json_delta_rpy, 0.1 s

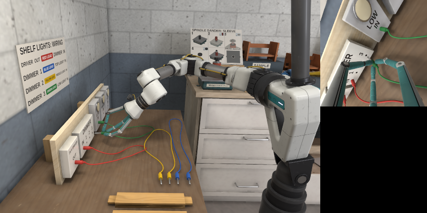R 761 -178 58, 75 -1 -66, -66 1 -75, 10, tips 0 -10 198, 11 5 199, -12 5 199. Base. Camera 542 757 529, -2 -94 -35, -100 1 3

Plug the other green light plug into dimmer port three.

{"arm": {"position": {"x": 3.0, "y": 0.2, "z": 0.1}, "grip": 0.00}}
